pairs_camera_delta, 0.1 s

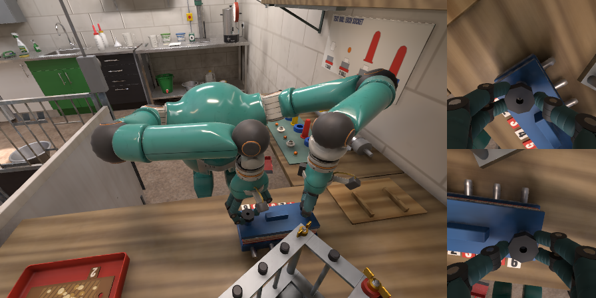R 65 167 522, 6 80 60, -95 23 -21, 27, tips 0 -22 145, 12 22 147, -12 22 146. L 221 150 531, 5 79 61, -48 55 -68, 27, tips 0 22 145, 12 -21 147, -12 -22 147. Base. Camera 552, -5 -80 -60

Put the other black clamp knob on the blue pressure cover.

R: position x=+1 y=+0 z=+1 rotation rx=+2.2 ry=+23.9 rz=+17.9 grip=-15 thumb thumb_x=+0 thumb_y=+10 thumb_z=-3 index index_x=+0 index_y=-9 index_z=-3 middle middle_x=+0 middle_y=-6 middle_z=-2 | L: position x=-2 y=+0 z=+2 rotation rx=+1.1 ry=+23.5 rz=+17.8 grip=-14 thumb thumb_x=+0 thumb_y=-10 thumb_z=-3 index index_x=+0 index_y=+8 index_z=-2 middle middle_x=+0 middle_y=+9 middle_z=-2 | base forward=+0 left=+0 turn_left=+0.0
